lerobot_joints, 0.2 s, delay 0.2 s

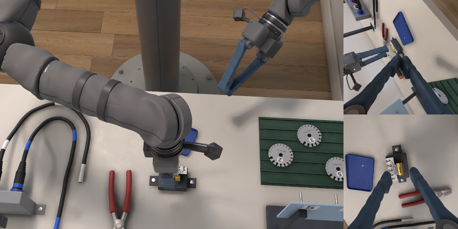R joints 72 28 -76 81 -142 108 -54, 614 -145 78, 6 3 -100, 94 -35 4, 40. L joints 55 55 -82 128 -148 35 -99, 469 37 114, 43 -73 -53, 12 63 -77, 0. Camera 894 -226 976, -42 13 -90, 30 96 0
{"right_j1.pos": 72.4, "right_j2.pos": 28.3, "right_j3.pos": -76.3, "right_j4.pos": 80.7, "right_j5.pos": -142.2, "right_j6.pos": 108.1, "right_j7.pos": -54.2, "right_grip.pos": 32, "left_j1.pos": 55.1, "left_j2.pos": 55.3, "left_j3.pos": -81.7, "left_j4.pos": 127.7, "left_j5.pos": -148.0, "left_j6.pos": 34.7, "left_j7.pos": -98.9, "left_grip.pos": 0}

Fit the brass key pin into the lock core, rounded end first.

{"right_j1.pos": 77.8, "right_j2.pos": 32.9, "right_j3.pos": -76.6, "right_j4.pos": 85.5, "right_j5.pos": -139.3, "right_j6.pos": 113.1, "right_j7.pos": -56.0, "right_grip.pos": 32, "left_j1.pos": 55.1, "left_j2.pos": 55.3, "left_j3.pos": -81.7, "left_j4.pos": 127.7, "left_j5.pos": -147.9, "left_j6.pos": 34.7, "left_j7.pos": -98.9, "left_grip.pos": 0}
